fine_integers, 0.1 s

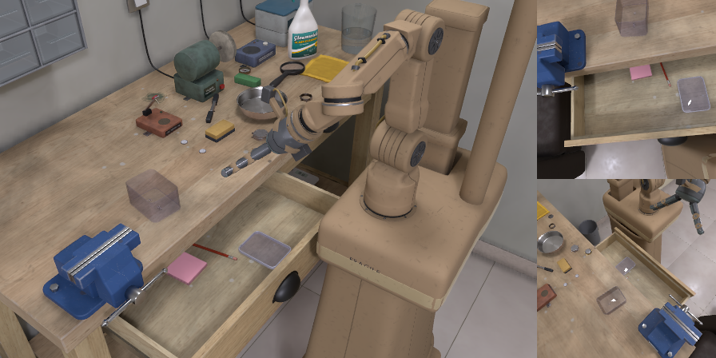R 289 -178 432, 6 -68 -73, -98 8 -16, 106, tips 0 -93 100, 10 92 103, -10 92 103. Camera 913 281 1007, -64 -44 -63, -57 82 -1
28874,-17815,43167,16919,-19524,8223,10590,0,-9308,9977,967,9161,10296,-967,9161,10296

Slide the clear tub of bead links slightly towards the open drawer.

28461,-19322,42474,17590,-19323,7561,10590,0,-8108,10977,967,8061,11096,-967,8061,11096
